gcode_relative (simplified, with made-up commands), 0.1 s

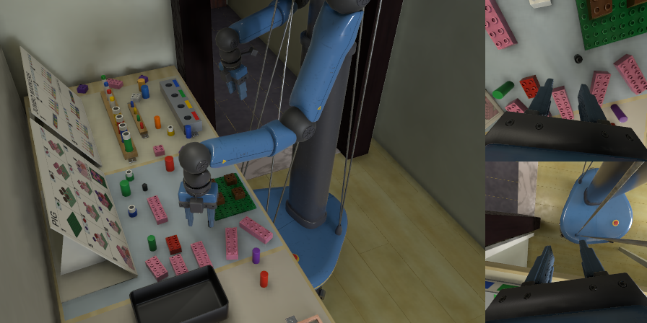R 75 -216 88, -19 -1 -98, -9 100 0, 46. L 509 191 73, -2 0 -100, -74 67 1, 45. Base. Camera 958 942 1056, -46 -59 -67, -79 61 0

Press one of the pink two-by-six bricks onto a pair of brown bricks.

T2 G91 G1 X7.3 Y10.6 Z-2.2 A-0.3 B-0.3 C4.0 S45.1
